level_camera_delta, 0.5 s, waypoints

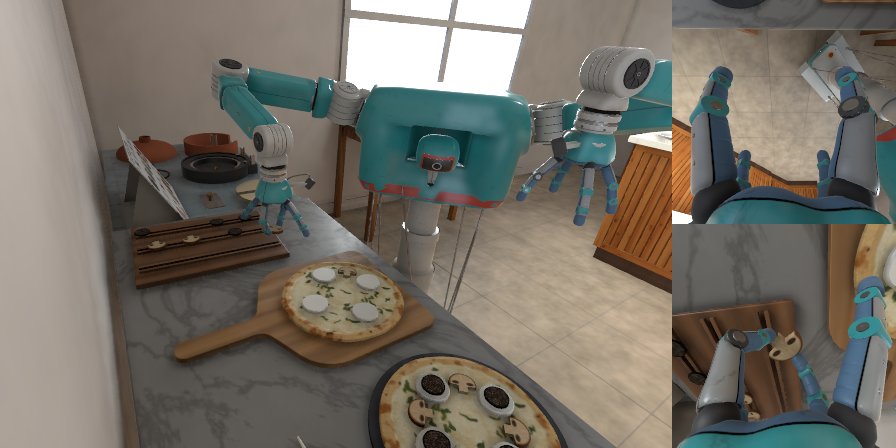R -124 428 799, 0 100 0, -41 0 -91, 30, tips 0 -21 123, 88 0 115, 0 22 124, -89 0 115. L 422 237 598, 0 100 0, -97 0 23, 126, tips 0 73 123, 73 0 123, 0 -73 123, -73 0 123. Base. Camera 1375, 3 46 89, 100 -6 0

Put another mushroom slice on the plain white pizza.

R546500427500564500485t500504499i500500500m500494498r500500500 B500500500
